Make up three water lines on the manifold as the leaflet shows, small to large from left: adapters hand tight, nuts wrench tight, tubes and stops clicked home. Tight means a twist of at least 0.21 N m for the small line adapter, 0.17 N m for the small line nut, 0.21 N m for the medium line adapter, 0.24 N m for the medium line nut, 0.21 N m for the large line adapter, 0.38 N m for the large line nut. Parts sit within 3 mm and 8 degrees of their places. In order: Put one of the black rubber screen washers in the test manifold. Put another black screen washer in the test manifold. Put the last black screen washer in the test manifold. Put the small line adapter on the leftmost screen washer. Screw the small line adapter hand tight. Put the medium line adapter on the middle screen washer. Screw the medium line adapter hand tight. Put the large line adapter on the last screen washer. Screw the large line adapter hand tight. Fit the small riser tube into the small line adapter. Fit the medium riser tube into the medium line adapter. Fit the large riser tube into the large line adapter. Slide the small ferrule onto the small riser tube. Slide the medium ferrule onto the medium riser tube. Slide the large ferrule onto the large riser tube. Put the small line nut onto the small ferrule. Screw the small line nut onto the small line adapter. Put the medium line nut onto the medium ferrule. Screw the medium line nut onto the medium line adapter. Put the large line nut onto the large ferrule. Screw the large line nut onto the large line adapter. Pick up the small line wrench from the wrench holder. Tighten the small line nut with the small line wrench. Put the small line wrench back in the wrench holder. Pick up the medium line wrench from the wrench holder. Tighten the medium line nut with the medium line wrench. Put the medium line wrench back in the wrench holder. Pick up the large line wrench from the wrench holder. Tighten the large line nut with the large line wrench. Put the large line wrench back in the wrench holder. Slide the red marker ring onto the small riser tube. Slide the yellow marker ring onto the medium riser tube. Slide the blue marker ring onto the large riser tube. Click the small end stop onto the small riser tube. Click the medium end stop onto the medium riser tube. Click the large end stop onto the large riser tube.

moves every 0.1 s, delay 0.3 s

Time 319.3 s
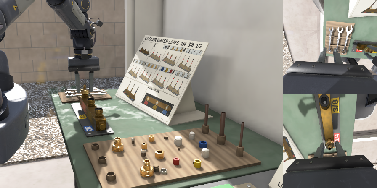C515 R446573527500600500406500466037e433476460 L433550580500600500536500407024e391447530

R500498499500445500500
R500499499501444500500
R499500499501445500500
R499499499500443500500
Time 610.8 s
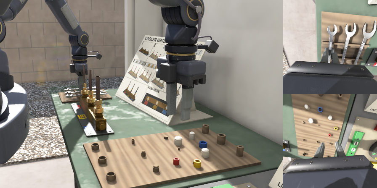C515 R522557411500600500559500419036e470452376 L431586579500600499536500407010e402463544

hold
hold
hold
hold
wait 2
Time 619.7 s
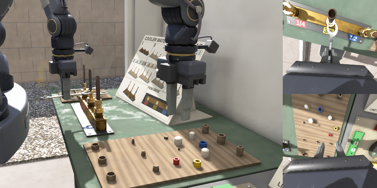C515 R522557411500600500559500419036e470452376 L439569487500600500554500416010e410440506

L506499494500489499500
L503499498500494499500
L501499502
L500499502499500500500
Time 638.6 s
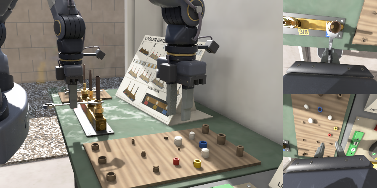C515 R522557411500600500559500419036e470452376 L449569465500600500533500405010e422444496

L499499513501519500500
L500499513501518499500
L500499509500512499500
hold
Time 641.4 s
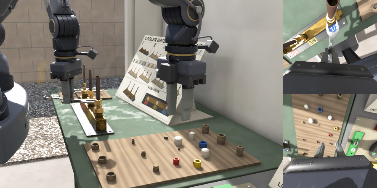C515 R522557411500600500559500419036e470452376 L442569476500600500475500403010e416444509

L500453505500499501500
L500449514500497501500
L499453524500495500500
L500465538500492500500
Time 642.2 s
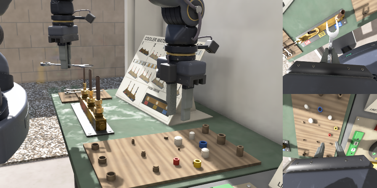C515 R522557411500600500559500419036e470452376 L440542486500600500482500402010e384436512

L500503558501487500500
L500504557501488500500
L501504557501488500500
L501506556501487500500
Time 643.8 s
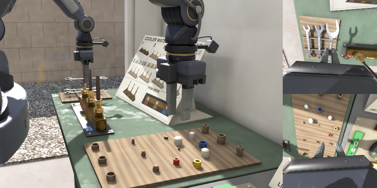C515 R522557411500600500559500419036e470452376 L441572557499600499536500407010e399452534

L499508499
L499507499
L500507500
hold
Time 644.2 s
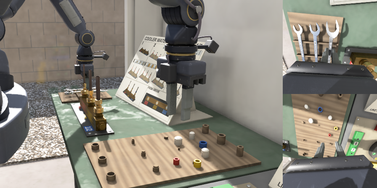C515 R522557411500600500559500419036e470452376 L441584557499600500536500407010e405458538

L499500499
hold
hold
L499500499500500500514
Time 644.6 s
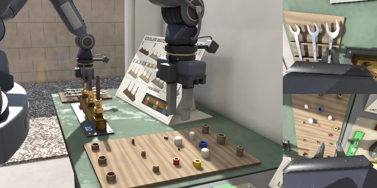C515 R522557411500600500559500419036e470452376 L441586557500600500536500407010e406460539

hold
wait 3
L500499500
hold
hold
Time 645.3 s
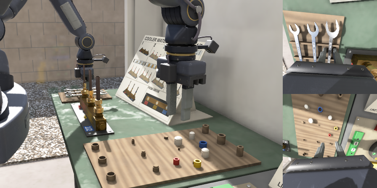C515 R522557411500600500559500419036e470452376 L441587557499600500536500407024e406460539

hold
R499505499 L499493500
R499513500500498500500 L499485501
R499525499500496500500 L497473506
R499534499500495500490 L495465512
R499538500500496500500e520521503 L492462520
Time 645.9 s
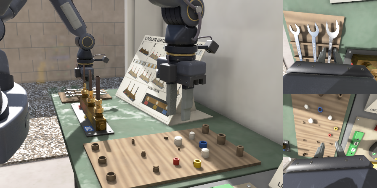C515 R522558411500600500559500419036e470452376 L441586557500600500536500407024e406459539

R499538500500496500500 L490462526
R499528499 L489463529
R499518499 L489463530
R499508500 L489465528
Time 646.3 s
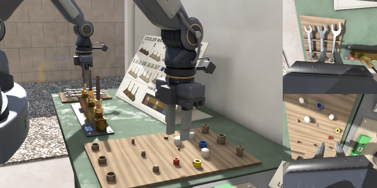C515 R522572412500600500564500423028e477459378 L439572562500600500536500407024e398453536

L490468526
L493476519
L495485512
L497493505
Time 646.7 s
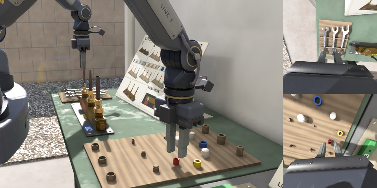C515 R522581412500600500565500424026e481464379 L435557575500600500536500407024e390449534

hold
hold
hold
hold
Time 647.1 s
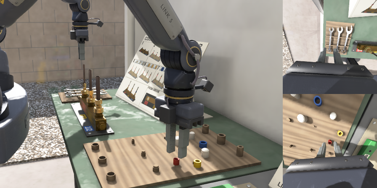C515 R522581412500600500565500424026e481463379 L433550581500600500536500407024e388448533

hold
L500499498
hold
L499499499
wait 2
R499504499
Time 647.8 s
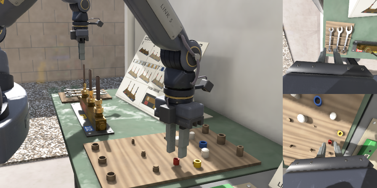C515 R522581412500600500565500424026e481463379 L433550580500600500536500407024e388448533

R500510499
R500513499
R499511499
R499506500
hold
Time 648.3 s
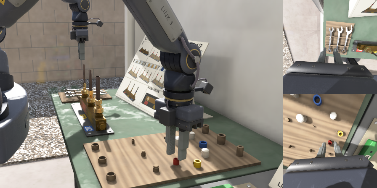C515 R522583412500600500565500424026e482465380 L433550580500600500536500407024e388448533

hold
R499499499500500500484
hold
hold
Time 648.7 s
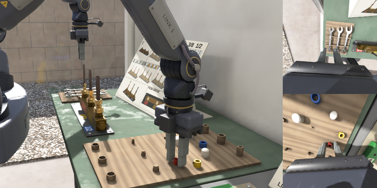C515 R522586412500600500565500424026e484467380 L433550580500600500536500407024e388448533

hold
R500500500
hold
R499500499500499500496
R499500499
hold
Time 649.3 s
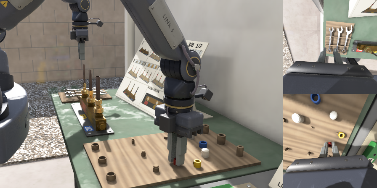C515 R522586412500600500565500424013e484467380 L433550580500600500536500407024e388448533

R499498500
R499492500
R499483502
R496471509
R492462519
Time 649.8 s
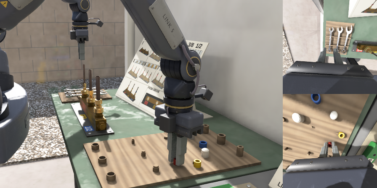C515 R522586412500600500566500425013e483467380 L433550580500600500536500407024e388448533

R488464531
R485473540
R483478546
R482480547
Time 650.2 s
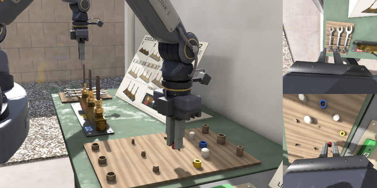C515 R521575416500600500566500425013e478460381 L433550580500600500536500407024e388448533

R481482546
R479483545
R477483545
R475483545
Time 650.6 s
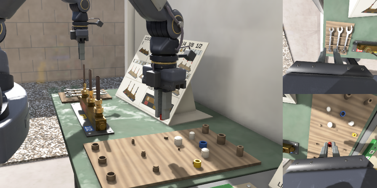C515 R514564435500600499566500425013e474455390 L433550580500600500536500407024e388448533

R474485543
R471486543e493500522
R469487541
R468488540
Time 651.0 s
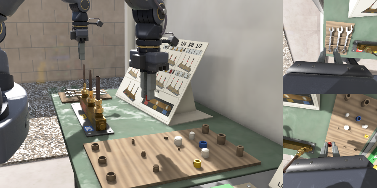C515 R504557454500600499566500425013e471453400 L433550580500600500536500407024e388448533

R466487541501500500500
R466487540
R466488540
R466489539
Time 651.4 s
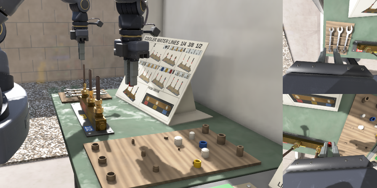C515 R491552473500600499566500425013e467452410 L433550580500600500536500407024e388448533

R466488540
R466488540
R466488540
R466488540
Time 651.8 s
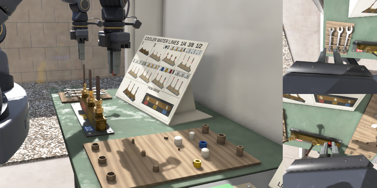C515 R477547490500600500566500425013e461453422 L433550580500600500536500407024e388448533

R467488539
R466488540
R467490538
R470493535
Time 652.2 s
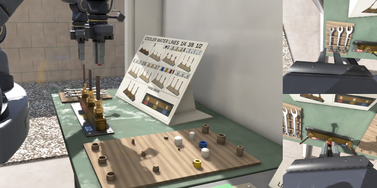C515 R462542507500600500566500425013e453456434 L433550581500600500536500407024e388448533

R480502523
R490510511
R498508502
R499503499
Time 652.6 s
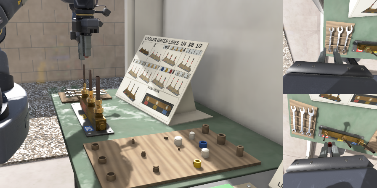C515 R448538524500600500566500425013e444463447 L433550581500600500536500407024e388448533

hold
hold
R500504498
R500509498
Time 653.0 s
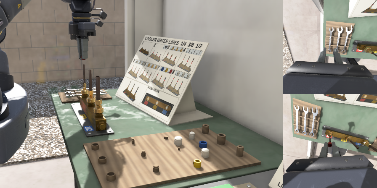C515 R445541527500600500566500425013e442466450 L433550580500600500536500407024e388448533

R500511498
R499509499
R499510499
R499513498
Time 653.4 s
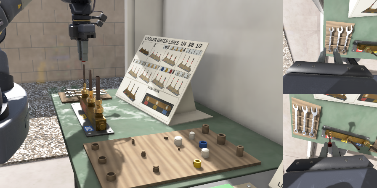C515 R446544527500600500566500425013e442466451 L433550580500600500536500407024e388448533

R500521498
R500528499e506513507
R499530499
R499529499
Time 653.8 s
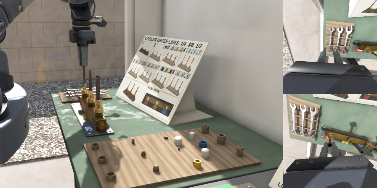C515 R445549527500600500566500425013e443468452 L433550580500600500536500407024e388448533

R499519499
R500511498
hold
R499501499
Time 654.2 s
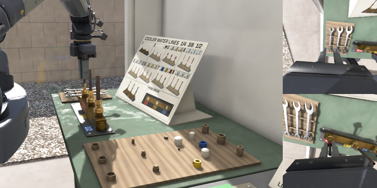C515 R445562527500600500566500425013e445473454 L433550580500600500536500407024e388448533

R499500499
hold
R499500499500500500515
R499500499500500500513
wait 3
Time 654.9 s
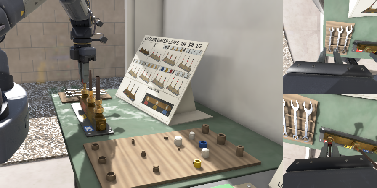C515 R445563527500600500566500425013e445474455 L433550580500600500536500407024e388448533

hold
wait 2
R500491498500499500500
R500480498500497500500
R500464499500494500500
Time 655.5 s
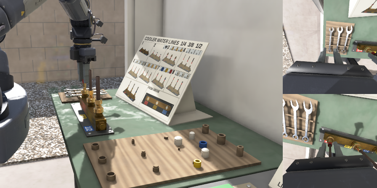C515 R445564527500600500566500425026e445474455 L433550580500600500536500407024e388448533

R499453499500491500500
R499447499500489500500
R502449495500489500503
R512466482500488500500
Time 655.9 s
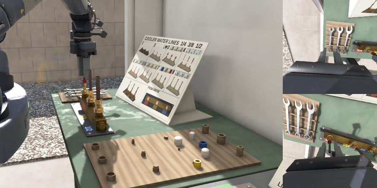C515 R446556527500600500569500428026e444471453 L433550580500600500536500407024e388448533

R523486467500487500500
R529503459500488500500
R530511457500489500500e526487467
R531515455500490500500e526490467
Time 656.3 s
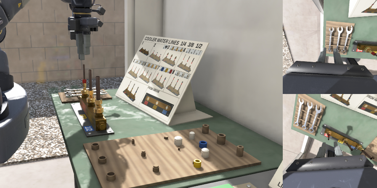C515 R448536524500600500580500441026e445463447 L433550581500600500536500407024e388448533

R530515456500490500500e523493469
R531515455499489500500
R531515456499489500500
R531515457500490500500
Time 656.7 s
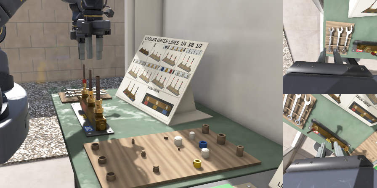C515 R461540507500600500589500455029e455456432 L433550580500600500536500407024e388448533

R531515456500490500500
R530514456500489500500
R531515455500489500500
R531515456500490499500
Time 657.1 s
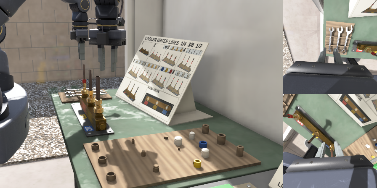C515 R475547489500600500595500470029e464454418 L433550580500600500536500407024e388448533

R530515457500490499500
R530515456500489500500
R531515456500489500500
R531515457500490500500
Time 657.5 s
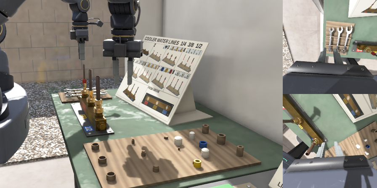C515 R488553470500600500599500485029e470454406 L433550580500600500536500407024e388448533

R531515456499490500500
R530514457500489499500e512512473
R530514457500489499500
R531515456500489500500
